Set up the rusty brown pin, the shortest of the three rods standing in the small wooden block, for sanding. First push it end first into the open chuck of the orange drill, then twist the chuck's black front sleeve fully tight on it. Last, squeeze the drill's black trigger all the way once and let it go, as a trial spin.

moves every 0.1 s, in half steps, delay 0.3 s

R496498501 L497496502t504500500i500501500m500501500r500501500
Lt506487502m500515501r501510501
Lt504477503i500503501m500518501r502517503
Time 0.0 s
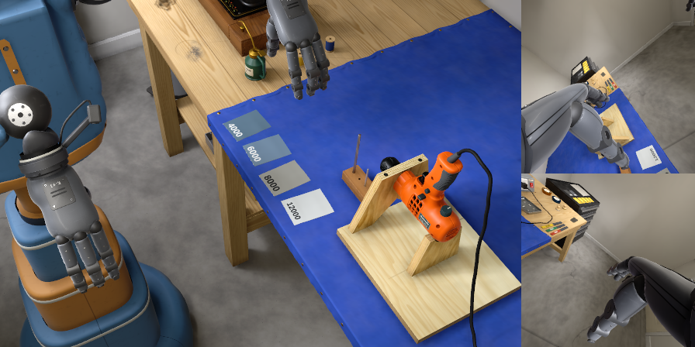C550 R436694377500600500546500411096t517487622i529606624m506607625r482607621e349654376 L511683459500600500454500589096t517513622i529394623m506393625r482393621e491681541

L496498501t502461503i499506502m500515502r502517502
Lt501461498i499506501m500517498r502517501
R497496502 Lt502461493i500503500m500517497r502517500
Lt504465489i500501500m500517497r501517498
Li500505500m500516495r501517497
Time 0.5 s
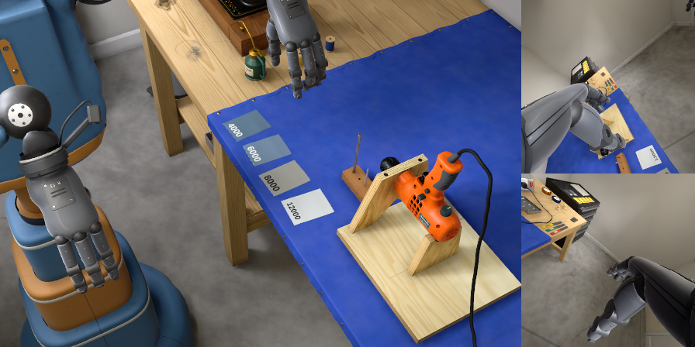C550 R436694377500600500546500411096t517487622i529606624m506607625r482607621e349654376 L511683459500600500454500589063t522484626i529399625m506411626r484410623e491681541

Lm500515494r501516496
Lm500515493r501516495
Li500505500m500514493r501515494
Li499506500m500513492r501514493
Lm500512491r501514492
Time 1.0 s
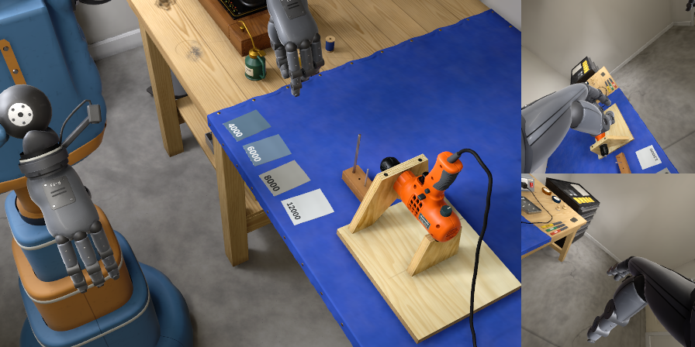C550 R436694377500600500546500411096t517487622i529606624m506607625r482607621e349654376 L511683459500600500454500589004t526443615i528406625m506438619r486437620e491681541

Lm500511490r501513491
Lm500511489r501512490
Lm500510489r501511490
L492494503m500509488r501510489
Lm500507489r501509488
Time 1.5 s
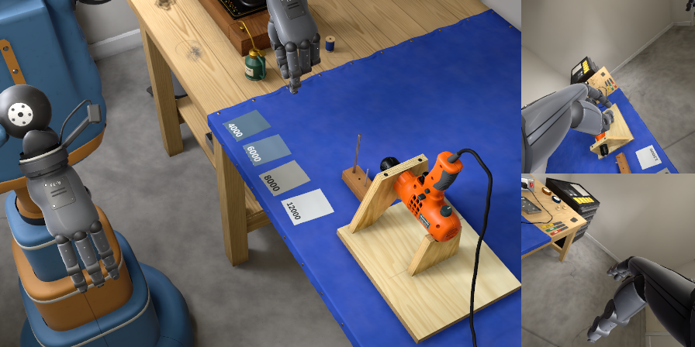C550 R436694377500600500546500411096t517487622i529606624m506607625r482607621e349654376 L511683459500600500454500589000t526442615i527412625m506457605r488459608e491681541

Lm500504491r500507490
Lm500501493r500504492
Lm500500494r500501494
Lm500499495r500500495
R496504501e501498502 L497502502m500499495r500499495e501510494
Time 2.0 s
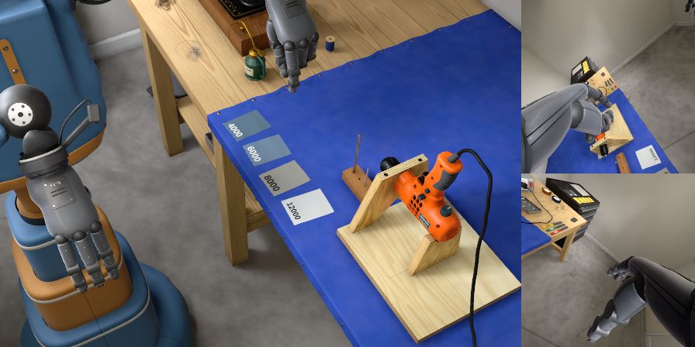C550 R436694377500600500546500411096t517487622i529606624m506607625r482607621e349654376 L511682459500600500454500589000t526442615i527412625m506469588r489473591e491681541

R496518501e500500500 L496516501m500498495r500499495e503532486
R496534501e500510500 L496532501m500498495r500499495e502550484
R498544501e501518502 L496544501m500498496r500499495e500560486
R498546501e501526502 L498546501r500499495e500560486
R496542501e502530499 L498540501r500498495e501556487
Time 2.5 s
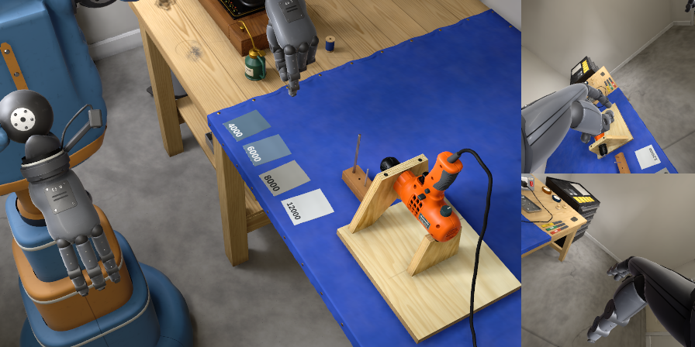C550 R436698377500600500546500411096t517487622i529606624m506607625r482607621e349654376 L511686459500600500454500589000t526442615i527412625m506467580r488473582e491684540

R496536501e502528499 L496536501r500498496e502548489
R496534501e503528501 L494536502r500498496e502546492
R497538502e503532501 L497536502r500498496e501548490
R497536502e503530501 L497534502r500498496e502548489
R497532502e503526501 L497532502r500498496e504546488
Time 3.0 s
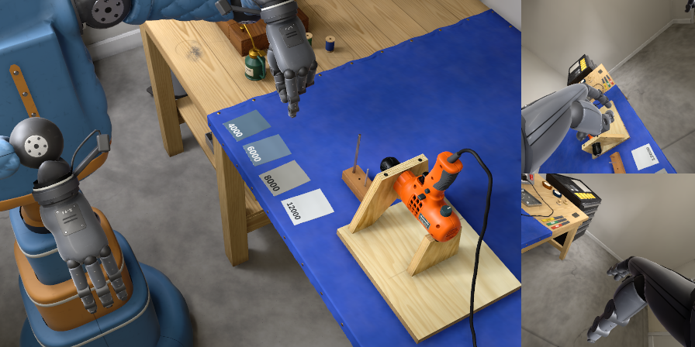C550 R436710376500600500546500411096t517487622i529606624m506607625r482607621e348660376 L511698459500600500454500589000t526442615i527412625m506465577r488471574e491701536

R497522502e503522501 L497524502r500498497e507538488
R497508502e501508502 L496508501e505520489
Lr500499499
hold
hold
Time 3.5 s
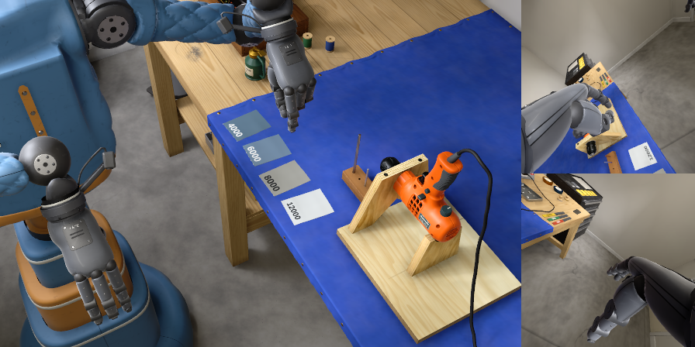C550 R437719377500600500546500411096t517487622i529606624m506607625r482607621e349668376 L511707459500600500454500589000t526442615i527412625m506465577r488468568e491714533

R496498501
Rt500502501i500498501m500498500r500498500 L498500501
R501506509503498498500t500507502i499493501m500492500r501492500 L501508512503498493500e493504512
R508516519509494496500t500511501i499489501m500488500r501488500 L506522523506496487500e485510524
R514528529516490494500t500511501i499488500m500488500r501489500 L512538528510496479500e476524526
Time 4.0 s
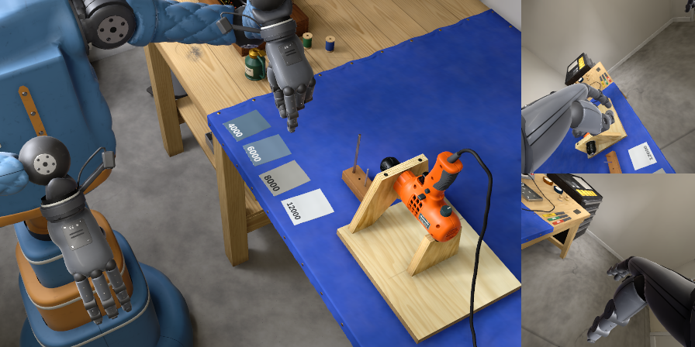C550 R436719377500600500546500411096t517487622i529606624m506607625r482607621e348668376 L511707459500600500454500589000t526442615i527412625m506465577r488467568e492715533

R519538535522488493500t500512500i499489500m500488500r501488500 L521552527513496472500e471536522
R521542539523488492500t500511500i499488500m500488500r501488500 L524558522514494471500
R522542540523488492500t500512500i499488500m500488500r501488500 L526560517514492471500
R523540542523488492500t500512500i499488500m500488500r501488500 L528560513515494468500
R521542542523488492500t500511500i499488500m500488500r501488500 L527560511515494468500
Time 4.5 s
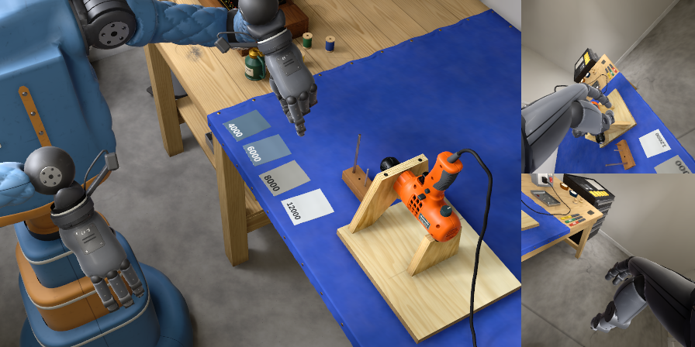C550 R440725383503599512552508415074t517501624i528591625m506592625r483592621e349673375 L515716465515599507452501587000t526442615i527412625m506465577r488467568e486720538

R521542542523486492500t500510500i499488500m500488500r501488500 L527560508513494469500
R522542540523488492500t500509500i499489500m500488500r501489500 L529562507513494469500e470524513
R522542540523488492500t500509500i499495500m500495500r500494500 L531562506515494468500e474522508
R522542540523488492500t500502500i500499500m500499500r500496500 L531562503515492468500
R522542540523488492500t500508498i499493498m500497499 L533562502513492469500
